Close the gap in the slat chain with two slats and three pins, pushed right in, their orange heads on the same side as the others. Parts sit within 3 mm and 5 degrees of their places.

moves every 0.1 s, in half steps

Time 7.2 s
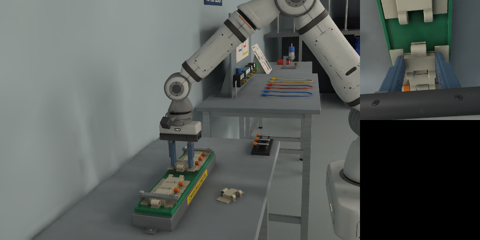C515 R498603506500600500405500533041e572489498

hold
R501506498
R501512498
R500514500
R500512500
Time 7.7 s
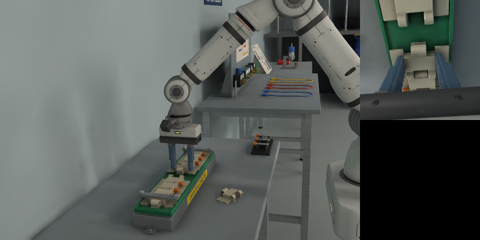C515 R497606506500600500405500533041e571490498

R502512501
R500510500
R500506500
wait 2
R500502500500500500511
hold
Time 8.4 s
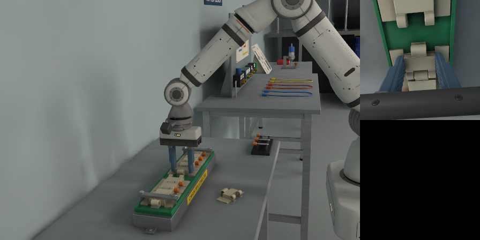C515 R498607506501600500405501533041e570491499

hold
hold
hold
hold
R503488499502504501500
R509466496500514500500
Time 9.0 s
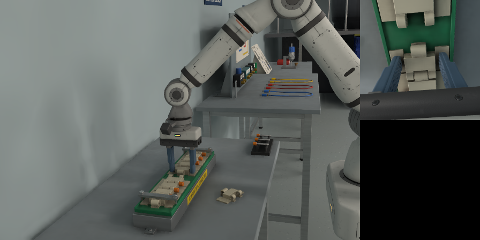C515 R498607506500600500406500533052e571490498

R522456485500538500504
R540466475499570502500
R554484467500594500500
R561496464500606500500
R561502464500608500500
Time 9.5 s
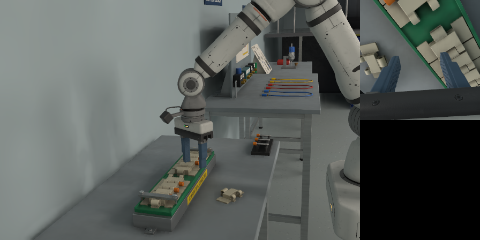C515 R508600500500600500443500582056e581484495

R561506464498608499500
R559510463498608499500
R559516463498608499500
R559522463500606500500
R557530466500600500500
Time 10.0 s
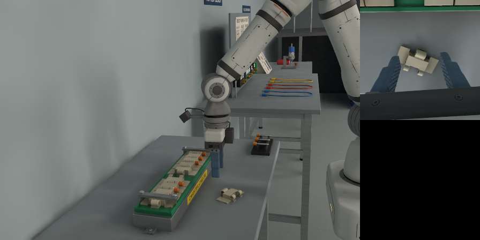C515 R523603491500600500534500594056e590480492

R543540474500578500500
R525544485498546499500
R510536494498520499500
hold
hold
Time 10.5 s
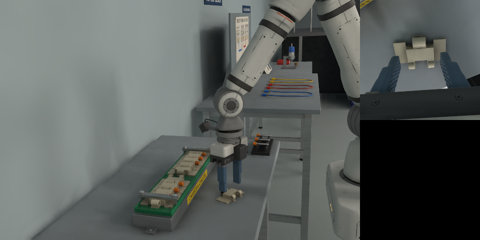C515 R530612487501600500567500574056e588481490

hold
R500500500
R500502500500500500495
R499514502
R498526503
R498530503
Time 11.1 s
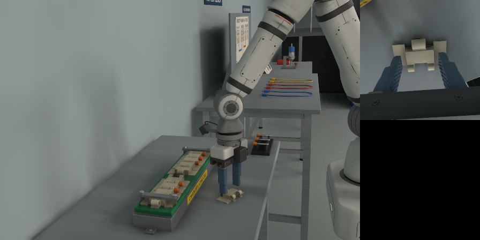C515 R529615487500600500567500574051e586482490

R500524500
R500514500
R500506500500500500460
R500502500499500502460
R500500500499500502460
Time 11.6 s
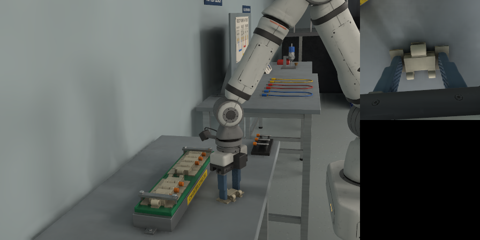C515 R529618487500600500567500574046e583483490

R500498500500500500460
R500498500500500500490
R500500500502500501490
R500496500500500500490
R498476499500498500500
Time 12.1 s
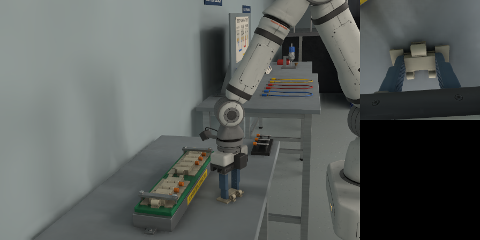C515 R529618487500600500567500574041e583483490

R495450501500492500500
R483430506500470500500
R468424511500446500500
R452438514501424498500
R447456515501410498500
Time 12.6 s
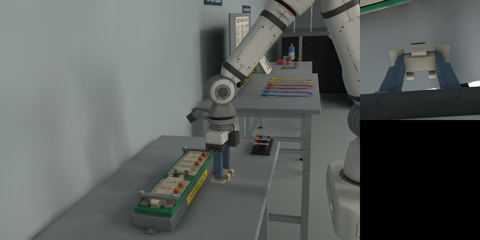C515 R523603489500600500538500592041e591479491

R442474517500406500500
R441484518500404500500
R441490518502404501500
R442494517502404501500
R442496517500404500500
